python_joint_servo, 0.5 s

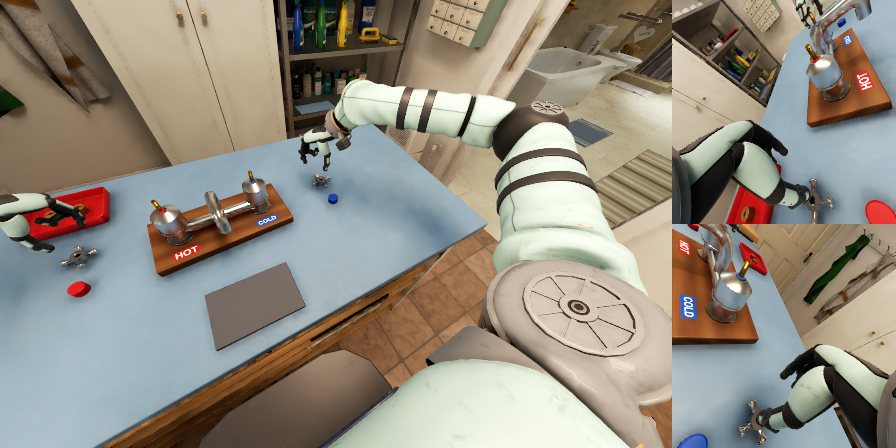R joints 81 75 -72 94 110 -53 13, 587 -260 86, -1 1 -100, 81 59 0, 32, tips 13 7 105, 13 67 106, 5 37 62. L joints 89 75 -84 90 125 -49 -8, 588 251 87, 0 -1 -100, -68 73 0, 31, tips 12 -8 105, 13 -66 105, 5 -37 62. Torso joints 212. Base. Camera 148 -41 467, 49 -36 -79, -49 -87 8
right.servo_j([1.413, 1.316, -1.262, 1.634, 1.912, -0.933, 0.235])
right.gripper.move(0.032)
right.move_thumb(0.013, 0.007, 0.105)
right.move_index(0.013, 0.067, 0.106)
right.move_middle(0.005, 0.037, 0.062)
left.servo_j([1.554, 1.302, -1.464, 1.565, 2.178, -0.864, -0.132])
left.gripper.move(0.031)
left.move_thumb(0.012, -0.008, 0.105)
left.move_index(0.013, -0.066, 0.105)
left.move_middle(0.005, -0.037, 0.062)
torso.move(0.212)
base.move(0.000, 0.000, 0.000)

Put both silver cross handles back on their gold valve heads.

right.servo_j([1.288, 1.286, -1.189, 1.492, 2.104, -0.944, -0.180])
right.gripper.move(0.029)
right.move_thumb(0.013, 0.010, 0.105)
right.move_index(0.013, 0.068, 0.106)
left.servo_j([1.452, 1.291, -1.436, 1.490, 2.195, -0.825, -0.255])
left.gripper.move(0.029)
left.move_thumb(0.012, -0.010, 0.105)
left.move_index(0.013, -0.068, 0.105)
left.move_middle(0.006, -0.037, 0.062)
